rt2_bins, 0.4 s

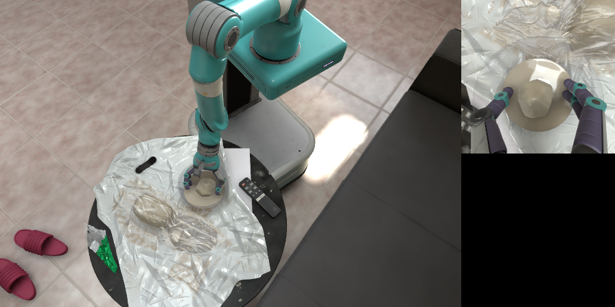R 228 -370 51, 30 -37 -88, -77 -63 0, 74, tips 0 -45 122, 10 44 123, -10 43 123. Camera 614 -564 966, -41 31 -86, 58 81 1

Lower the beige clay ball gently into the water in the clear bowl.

0 123 134 185 100 103 130 75 128 128 128 128 128 128 128 128 128
